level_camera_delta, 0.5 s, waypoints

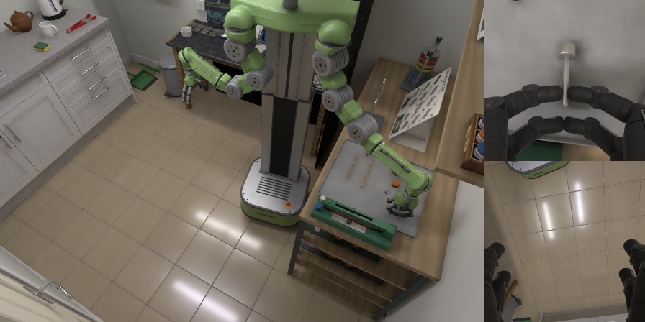R -314 1197 1434, 0 100 0, -61 0 -79, 126, tips 18 -74 147, 18 74 147, -18 74 147, -18 -74 147. L 661 1310 710, 0 100 0, 92 0 -39, 2, tips 19 9 131, 18 -9 131, -18 -7 130, -18 6 130. Base. Camera 1341, -3 79 62, 100 4 0

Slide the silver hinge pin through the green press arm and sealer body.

R500500500500500500500r500500500 L494522487500500500498t500498499i500503498m500502499r500498499 B500500500
